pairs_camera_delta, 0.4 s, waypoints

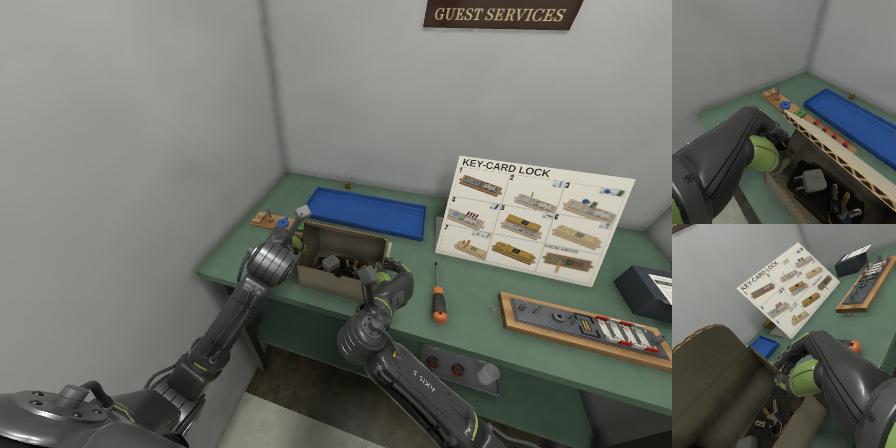R 116 98 610, -15 -33 93, 99 -10 12, 1, tips 14 38 124, 24 55 125, 7 53 125, -10 43 56, -22 42 51. L -87 53 657, 47 24 85, 72 46 -52, 1, tips 16 -37 125, 21 -55 126, 4 -51 124, -12 -52 121, -28 -50 109. Base. Head 18 41. Camera 1453, 0 -75 -66

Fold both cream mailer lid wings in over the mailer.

R: position x=-1 y=+1 z=+2 rotation rx=-0.4 ry=-0.3 rz=-0.4 grip=-1 thumb thumb_x=+1 thumb_y=+11 thumb_z=-4 index index_x=-1 index_y=-5 index_z=-2 middle middle_x=-1 middle_y=-7 middle_z=-4 ring ring_x=+0 ring_y=+0 ring_z=+0 little little_x=+0 little_y=+0 little_z=+0 | L: position x=-8 y=-4 z=-10 rotation rx=-0.1 ry=+0.0 rz=+0.0 grip=+28 thumb thumb_x=+0 thumb_y=+17 thumb_z=+0 index index_x=+0 index_y=-20 index_z=+0 middle middle_x=+0 middle_y=-18 middle_z=+0 ring ring_x=+0 ring_y=-16 ring_z=+0 little little_x=+0 little_y=-19 little_z=+0 | base forward=+0 left=+0 turn_left=+0.0 | head pan=-0.1 tilt=+0.0
